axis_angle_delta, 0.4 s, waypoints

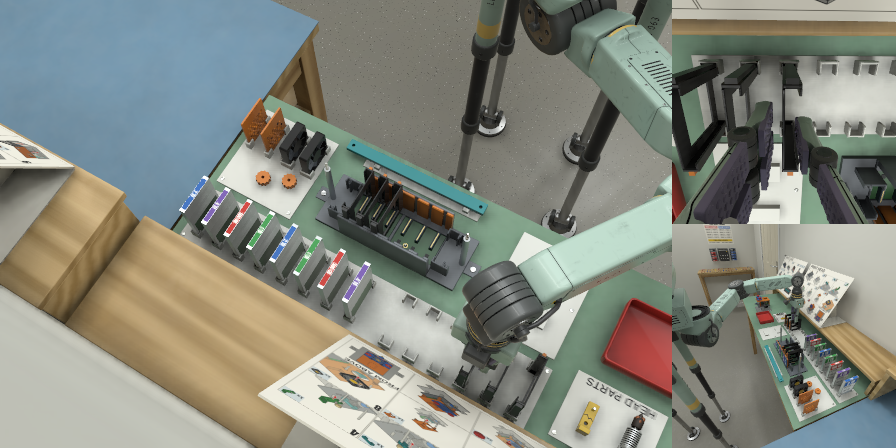R 761 48 94, 0 -1 -100, -14 -99 1, 18. Base. Camera 1029 35 1146, -33 -22 -92, -39 92 -9

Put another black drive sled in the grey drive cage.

position: 0.0 0.0 -1.0; rotation: 0.98 -0.18 0.00 0.5
base: 0.0 0.0 0.0
